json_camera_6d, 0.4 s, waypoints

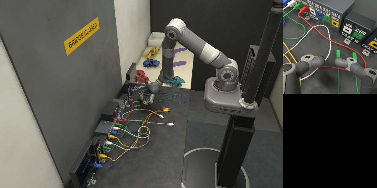R 7 55 1621, -65 74 19, -35 -51 78, 22, tips 0 -24 158, 30 124 156, 0 21 160, -30 118 162. Camera 1047, -3 -82 -58
{"arm": {"position": [0.007, 0.055, 1.621], "rotation": [-0.674, -0.441, -0.593, -0.353, -0.513, 0.782], "gripper": 0.022, "thumb": [0.000, -0.024, 0.158], "index": [0.030, 0.124, 0.156], "middle": [0.000, 0.021, 0.160], "ring": [-0.030, 0.118, 0.162]}}

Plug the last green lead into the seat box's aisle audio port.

{"arm": {"position": [-0.019, 0.066, 1.660], "rotation": [-0.649, -0.413, -0.639, -0.322, -0.611, 0.723], "gripper": 0.022, "thumb": [0.000, -0.024, 0.158], "index": [0.030, 0.124, 0.156], "middle": [0.000, 0.022, 0.160], "ring": [-0.030, 0.124, 0.157]}}
